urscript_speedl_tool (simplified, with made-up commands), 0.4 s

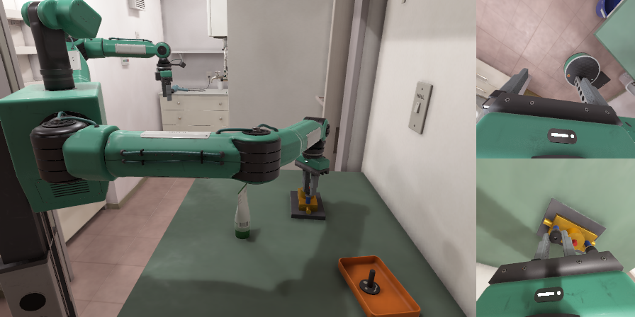R 233 449 877, 0 100 -1, -48 1 87, 25. L -343 227 1434, 0 100 0, 38 0 -92, 110. Base. Camera 1546, 0 36 93, 100 1 0

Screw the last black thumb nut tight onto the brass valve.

right: speedl(in_tool([0.000, 0.000, 0.000, 0.01, 0.00, 1.17]), a=5)
right: rq_move(255)
left: speedl(in_tool([0.000, 0.000, 0.000, 0.00, 0.00, 0.00]), a=5)
left: rq_move(0)
set_base([0.000, 0.000, 0.000])
